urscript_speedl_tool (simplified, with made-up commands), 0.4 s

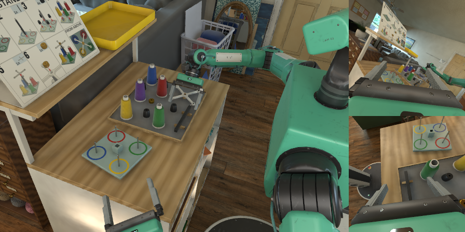R 89 741 978, -24 78 -58, -92 -1 39, 110. L -75 616 427, -31 -20 93, 90 -36 23, 110. Base. Camera 865, 4 64 77, 100 -7 0

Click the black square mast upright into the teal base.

right: speedl(in_tool([-0.039, -0.016, 0.013, 0.06, -0.13, -0.03]), a=5)
right: rq_move(0)
left: speedl(in_tool([0.000, 0.000, 0.000, 0.00, 0.00, 0.00]), a=5)
left: rq_move(0)
set_base([0.000, 0.000, 0.000])
